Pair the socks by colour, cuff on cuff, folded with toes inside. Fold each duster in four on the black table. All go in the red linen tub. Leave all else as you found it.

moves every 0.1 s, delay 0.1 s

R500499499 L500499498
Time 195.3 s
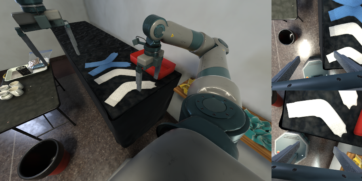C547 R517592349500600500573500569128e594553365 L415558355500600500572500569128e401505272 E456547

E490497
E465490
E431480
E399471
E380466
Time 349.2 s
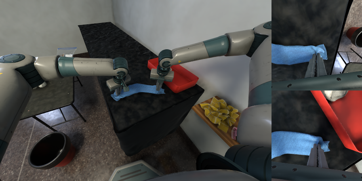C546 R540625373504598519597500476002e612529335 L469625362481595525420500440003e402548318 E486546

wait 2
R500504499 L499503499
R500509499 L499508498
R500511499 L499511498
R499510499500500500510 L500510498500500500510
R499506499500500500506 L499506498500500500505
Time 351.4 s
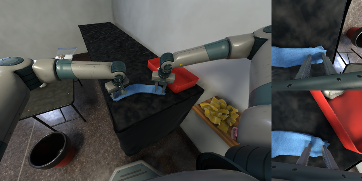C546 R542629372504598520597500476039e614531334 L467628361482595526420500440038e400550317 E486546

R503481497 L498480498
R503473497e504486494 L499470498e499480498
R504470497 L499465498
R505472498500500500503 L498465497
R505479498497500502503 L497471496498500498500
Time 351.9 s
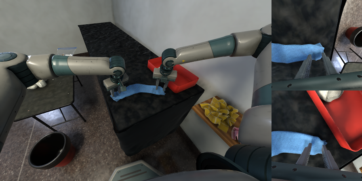C546 R544622372505598520597500476039e616528332 L466621360481595525420500440038e399545317 E486546

R504485498493500505500 L494475494496500495503
R504489497491500506500 L489479490495500493500
R504491497490500507500 L484481486494500492500
R505493498490500507500 L478482481494500492500
R505495498490500507503 L473483477494500492500
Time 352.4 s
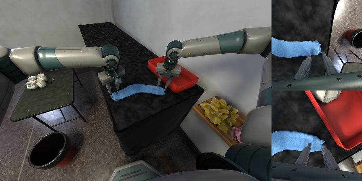C546 R546616371499599512597504476042e621527328 L464611358487597521420502440041e393540314 E486546

R504497499492500506500 L467484473493500492500
L463485470493500492503
L458487466493500492500
L454489464493500492500e450502460
L450491461493500492500
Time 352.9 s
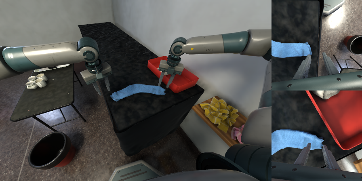C546 R547615371492600502597508476045e624529327 L451605348497599513420506440044e376540303 E486546

L450492461494500493500
L463494470495500495500
L478497481
hold
hold
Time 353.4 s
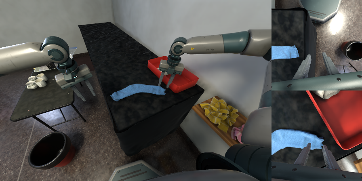C546 R547615371492600502597508476045e624529327 L436603336506600506421509440044e359542288 E486546

hold
hold
R501508498500500500503
R502517497500500500506
R503524497e500510503
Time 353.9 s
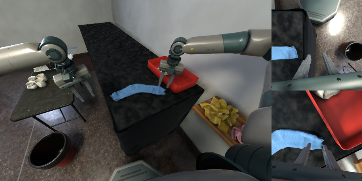C546 R547615371492600502597508476048e624529327 L435603335506600505421508440044e359542287 E486546

R502526498500500501500e500511503
R501525499e498509504
R501525499
R500522499
R500517499
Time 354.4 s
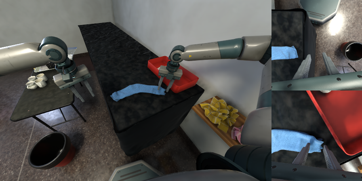C546 R548625371491600502597509476051e624533328 L435603335506600505421508440044e359542287 E486546

R499511499
hold
R500503499501500500494
hold
R499503499
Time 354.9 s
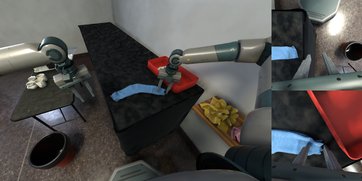C546 R548629371491600502597509476050e624535329 L435603335506600505421508440044e359542287 E486546

hold
R498502499500500500493
hold
R497502500500500501490
R496502500500500501490
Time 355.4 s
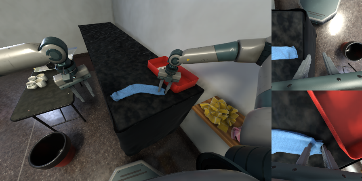C546 R548630371492600502597508476039e623535329 L435603335506600505421508440044e359542287 E486546

R495502500500500501494
R494502500
R494502500500500500493
R493502501
R494502500500500500494
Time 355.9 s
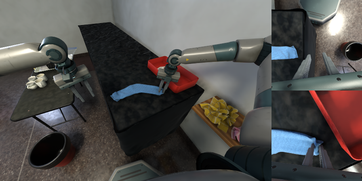C546 R546630371491600502597509476018e622535330 L435603335506600505421508440044e359542287 E486546

R493502501
R494502500500500500495
R494502501
R495502500
R496502500
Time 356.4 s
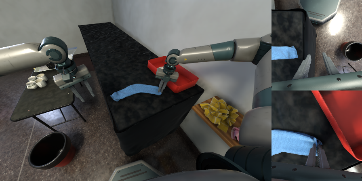C546 R544629372491600502597509476007e621535331 L435603335506600505421508440044e359542288 E486546

hold
R497502500
hold
hold
hold
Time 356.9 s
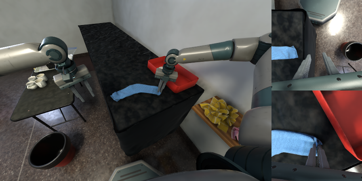C546 R543629372491600502597509476007e620535332 L435603335506600505421508440044e359542287 E486546

hold
hold
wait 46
R498493499500499498500
R496484499499498495500
R493477500499497493500
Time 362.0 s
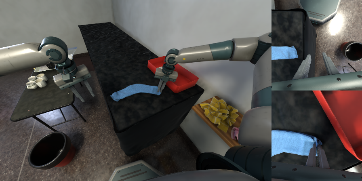C546 R543629372492600502597508476006e619535332 L435603335506600505421508440044e359542287 E486546

R490474500499497493500e477480511
R487474500499497493500
R484475500498497493500 L500499499
R481477501498497492500
R478479501498497492500
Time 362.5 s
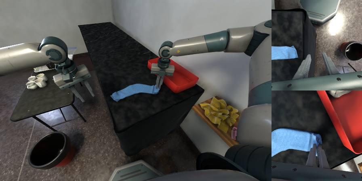C546 R539620372501600500598499480006e612528335 L435603335506600505421508440044e359542287 E486546

R475482501499497492500
R473484501499496492500
R472487502499496493500
R471489502499496493500
R470493502499497493500
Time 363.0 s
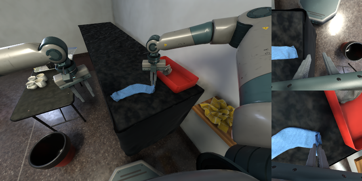C546 R530614373511599498598489484006e597522341 L435603335506600505421508440044e359542287 E486546

R470496502500497492500e451494514
R470500502500497492500e450496513
R471503502500496492500e451500512
R473507502499496493500e453504511
R475510501499496493500
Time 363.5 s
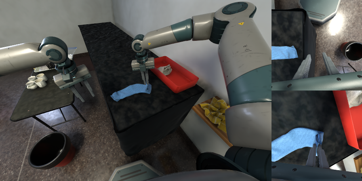C546 R518613375522597498597478489006e580520346 L435603335506600505421508440044e359542287 E486546

R477512501500497493500
R479514501500497493500
R482517501500497493500
R486520501500496493500
R490521501500496493500
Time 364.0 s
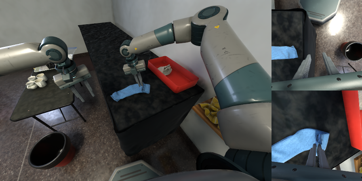C546 R510618375531595498595469493006e564523350 L435603335506600505421508440044e359542287 E486546

R494521500500496493500
R497516499
R498509499501499497500
hold
hold
